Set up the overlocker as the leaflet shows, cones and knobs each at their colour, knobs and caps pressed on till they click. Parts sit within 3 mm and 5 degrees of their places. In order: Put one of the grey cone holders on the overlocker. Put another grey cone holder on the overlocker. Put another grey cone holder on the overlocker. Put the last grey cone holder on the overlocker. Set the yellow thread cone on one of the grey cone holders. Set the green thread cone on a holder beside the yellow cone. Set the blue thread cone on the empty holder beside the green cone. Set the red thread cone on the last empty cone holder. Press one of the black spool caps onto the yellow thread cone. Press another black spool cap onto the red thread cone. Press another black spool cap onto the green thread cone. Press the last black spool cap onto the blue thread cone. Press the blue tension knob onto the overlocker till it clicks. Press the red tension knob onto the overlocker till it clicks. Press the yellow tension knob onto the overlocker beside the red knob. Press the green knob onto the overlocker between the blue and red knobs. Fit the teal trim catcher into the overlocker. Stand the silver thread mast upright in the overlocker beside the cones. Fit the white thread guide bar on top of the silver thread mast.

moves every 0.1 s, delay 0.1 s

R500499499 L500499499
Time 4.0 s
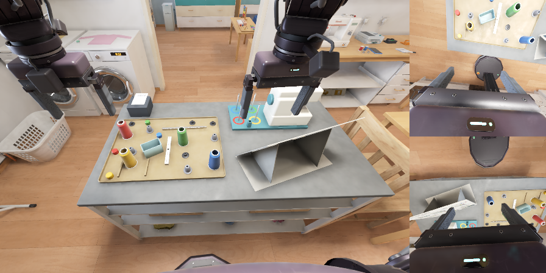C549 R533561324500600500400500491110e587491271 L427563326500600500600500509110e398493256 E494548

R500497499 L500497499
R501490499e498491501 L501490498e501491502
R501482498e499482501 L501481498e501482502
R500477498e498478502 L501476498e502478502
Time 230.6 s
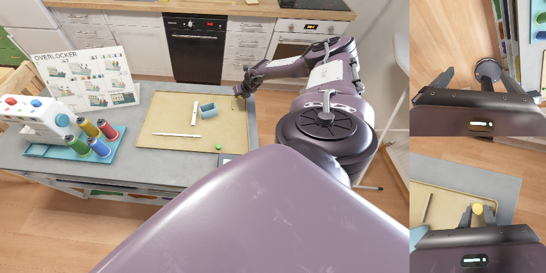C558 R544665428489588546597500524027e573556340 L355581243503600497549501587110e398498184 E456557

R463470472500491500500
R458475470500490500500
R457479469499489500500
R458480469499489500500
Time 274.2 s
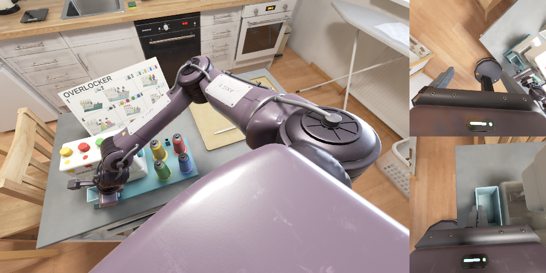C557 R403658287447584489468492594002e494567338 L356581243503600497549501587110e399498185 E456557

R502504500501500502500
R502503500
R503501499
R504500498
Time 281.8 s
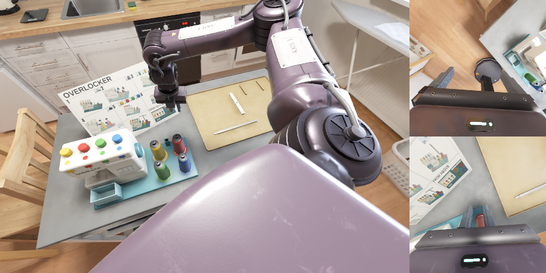C558 R467633372501598519600500496023e536541352 L355581243503600497549501587110e399498184 E456557

R534515507497518500500e520509499
R535515506497518501500
R536516505497518501500
R537515503497518501500
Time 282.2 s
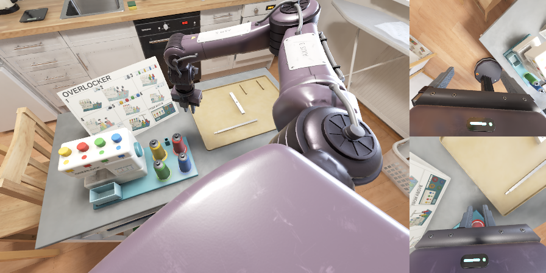C558 R482639375504599514595500468023e545544351 L355580243503600497549501587110e399497184 E456557

R538515502497518501500
R538515501498518501500
R537515501498518502500
R537516501497518502500
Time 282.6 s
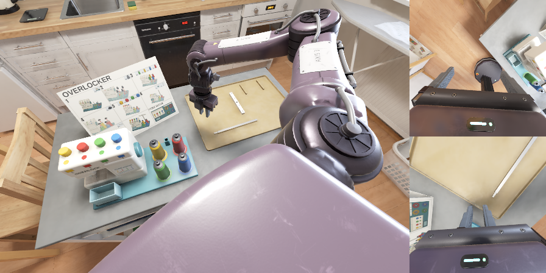C558 R499646376506599508582500443023e557547348 L355580243503600497549501587110e399497184 E456557

R538515501497519502500
R537515502498519502500
R537515502498518502500
R537515501498518502500
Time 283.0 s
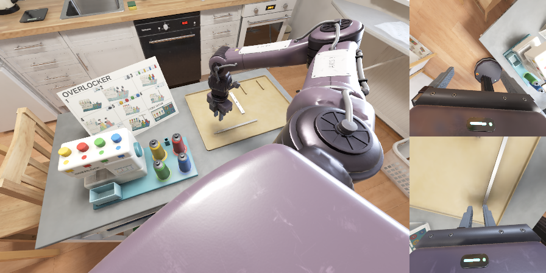C558 R515654378504600503562500422023e568550343 L355580243503600497549501587110e399497185 E456557

R536516501499518503500
R534517501499517503500
R526515501499512502500
R516513501500508501500
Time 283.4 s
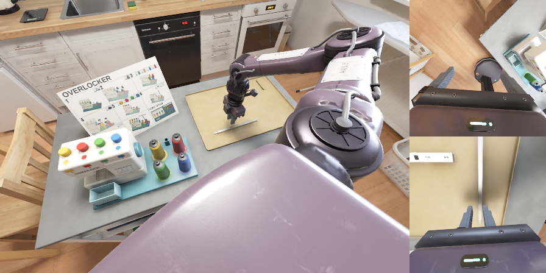C558 R531661378501600500540500408023e577551338 L355580243503600497549501587110e399497185 E456557

R508507500
R503501499500501500500
hold
R500499498
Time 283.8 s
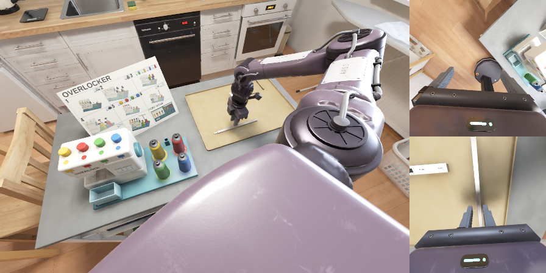C558 R534664379500600499535500406023e578552337 L355580243503600497549501587110e399497185 E456557

hold
hold
R499499498
hold
hold
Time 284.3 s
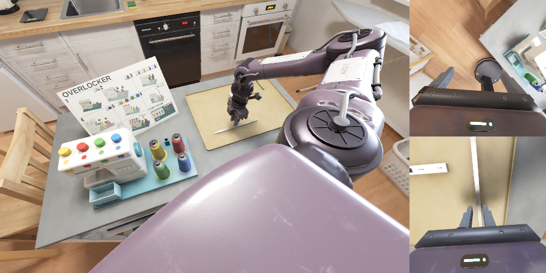C558 R533664378500600500535500406023e578552337 L355580243503600497549501587110e399497185 E456557

hold
R500506498e492495506 Le496495502
R500514497
R501519497
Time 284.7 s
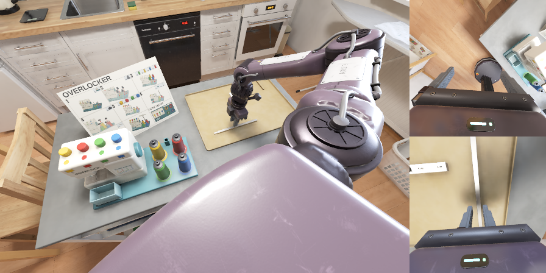C558 R533666378500600500535500406023e577552338 L355581243503600497549501587110e398498185 E456557

R501519498
R500515498
R500510498
R500505498
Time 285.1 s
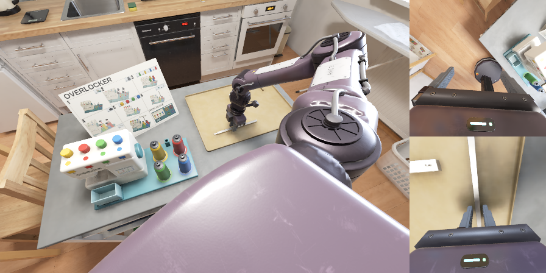C558 R534676378500600499535499406023e573555340 L355582243503600497549501587110e398498184 E456557

hold
hold
R500499499501500500477
hold
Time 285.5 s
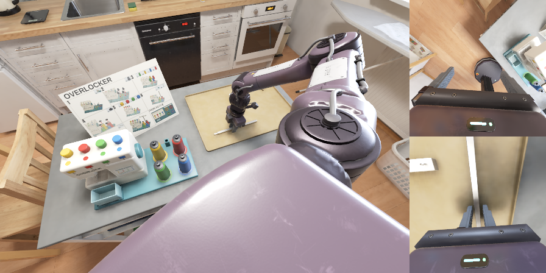C558 R533677377500600500535500406023e573555341 L355582243503600497549501587110e398498184 E456557

R501499499500500500500
hold
hold
hold
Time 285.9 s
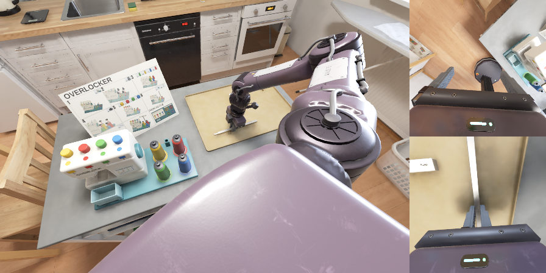C558 R533677378500600500535500406011e573555340 L355582243503600497549501587110e398498184 E456557

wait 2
R499487499
R498474499500500501500
R494461497499500503500
R490452495498500505500
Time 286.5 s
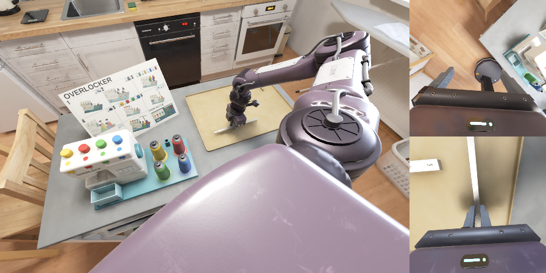C558 R533672377499600500535500406011e576554338 L355582243503600497549501587110e398498184 E456557

R481451492496500509500
R473454490494500513500
R467462489493500516500
R464469488493501517500
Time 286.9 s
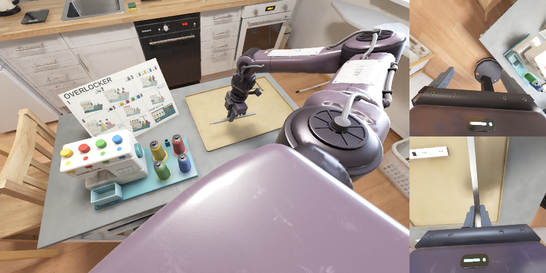C557 R525651375486599495535500406011e584550333 L355582243503600497549501587110e398498185 E456557

R463472487493501518500
R464472487493500519500
R465472487494500519500
R465471487494500518500
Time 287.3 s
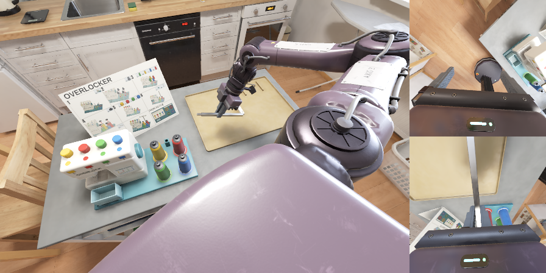C558 R509639370460590485534500406011e587549330 L355582243503600497549501587110e398498185 E456557

R464471487493500518500
R464472487493500518500
R465472488494500518500
R466471488494501518500
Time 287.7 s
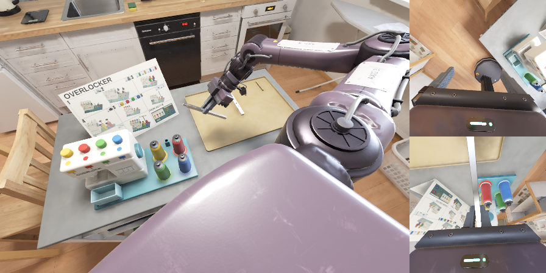C557 R493626365437574477534500406011e588549329 L355582243503600497549501587110e398498185 E456557

R466470487493501519500
R466470488493501519500
R466471488494500518500
R467471488494500518500
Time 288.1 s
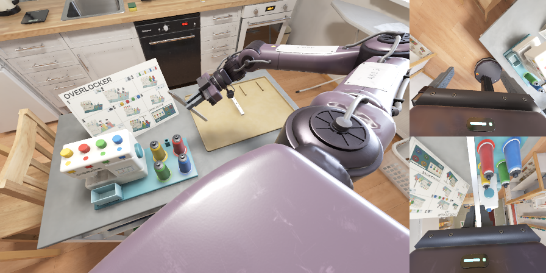C557 R477614360419551471533500406011e588549329 L355582243503600497549501587110e398498185 E456557

R467470488494501519500
R467471489494501519500
R468478489493501518500
R470490489493501517500e474506522
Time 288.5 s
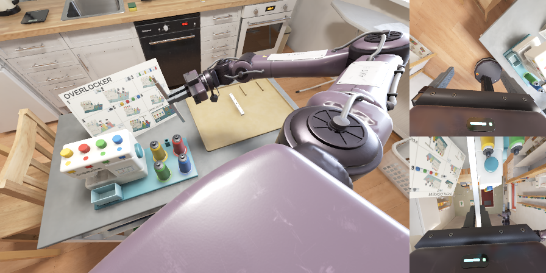C558 R462601356408524468533500406011e584550332 L355582243503600497549501587110e398498185 E456557

R475513492495501514500e464509526
R483535495497501510500
R492548496498500506500
R498549497
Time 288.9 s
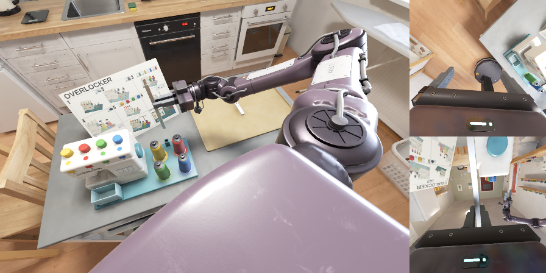C557 R451606353405502468532500405011e571555342 L355582243503600497549501587110e398498185 E456557

R501539498
R501525498
R501512498
R500503499
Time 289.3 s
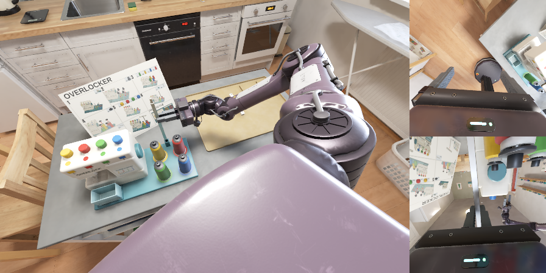C558 R451624351406500467533500406011e561565345 L355582243503600497549501587110e398498184 E456557

hold
hold
hold
hold
R501499500
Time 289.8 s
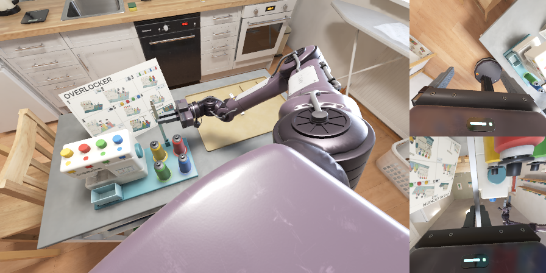C558 R450625352405500467533500405011e561565345 L355582243503600497549501587110e398498184 E456557

hold
R501498499
hold
R501499499
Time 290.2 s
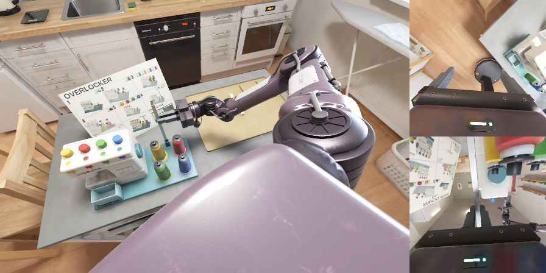C558 R451624352405500467533500405011e561565345 L355582243503600497549501587110e398498184 E456557

hold
R501500499
R501502499
R501504499
R502504499
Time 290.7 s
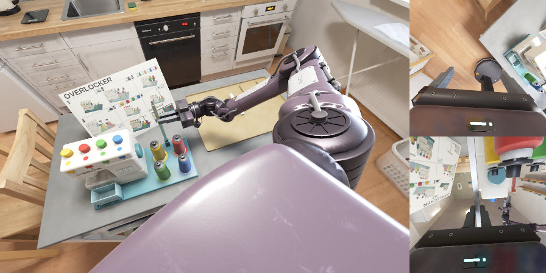C558 R451625352405500467533500405011e561565345 L355582243503600497549501587110e398498184 E456557

R502504498
R501504498
R501504499
R500504499
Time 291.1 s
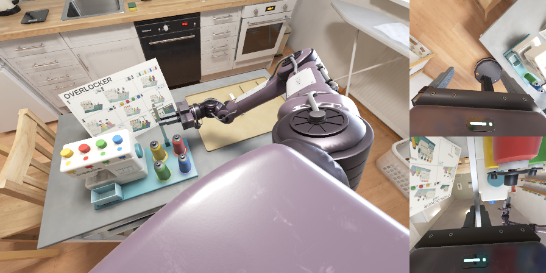C558 R451628352405500467533500405011e560567345 L355582243503600497549501587110e398498184 E456557

R500503499
R501501499
hold
hold
R501506499
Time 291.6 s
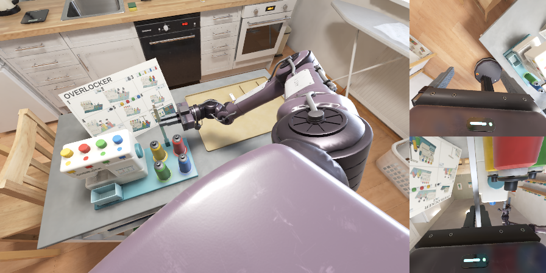C558 R451629352405500467533500405011e559568345 L355582243503600497549501587110e398498184 E456557

R501514499e488511501
R500516499
R500514499
R501510499
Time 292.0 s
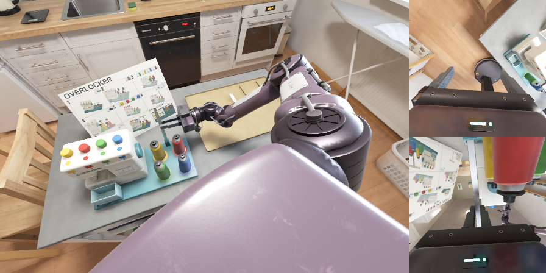C558 R451634352405500467533500405011e556572345 L355582243503600497549501587110e398498184 E456557

R501507499500501500513
R501504499
R501501499
hold
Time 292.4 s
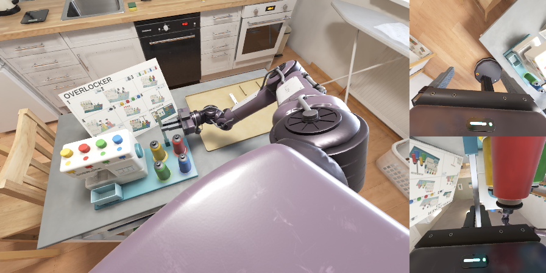C558 R451637352405500468532500405011e554575344 L355582243503600497549501587110e398498184 E456557

hold
hold
hold
hold
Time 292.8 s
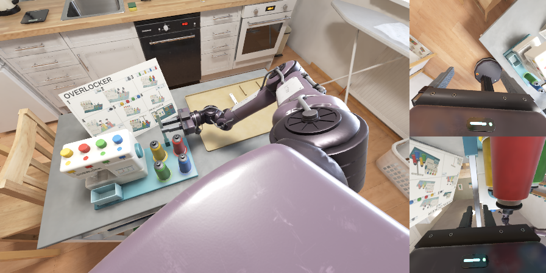C558 R451638352405500468532500405024e555575344 L355582243503600497549501587110e398498184 E456557

hold
hold
hold
hold
